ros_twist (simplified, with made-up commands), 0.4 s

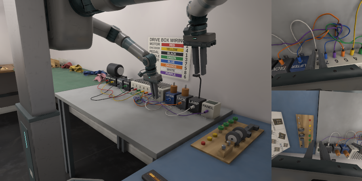R 451 -465 296, 23 -1 -97, 8 100 0, 22. L 605 -62 47, 26 0 -97, 0 100 0, 13. Base. Camera -338 -924 460, 64 72 -28, 75 -66 0

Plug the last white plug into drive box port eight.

right_twist: {linear: {x: 0.000, y: 0.000, z: 0.000}, angular: {x: 0.00, y: 0.00, z: 0.00}}
right_gripper: {position: 0.022}
left_twist: {linear: {x: 0.022, y: -0.002, z: -0.001}, angular: {x: 0.00, y: 0.00, z: 0.00}}
left_gripper: {position: 0.000}
cmd_vel: {linear: {x: 0.000, y: 0.000}, angular: {z: 0.000}}
